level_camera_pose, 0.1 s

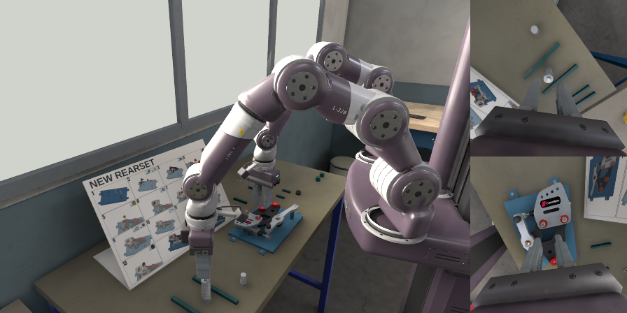R 90 521 849, 0 100 -1, -79 0 61, 27. L -71 517 553, 0 100 -1, 1 -1 -100, 33. Base. Camera 623, 0 39 92, 100 0 0
R522630462500600499421500561027 L482629388500600499501499400033 B500500500

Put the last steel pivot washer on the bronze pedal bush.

R519631477500600499429500571027
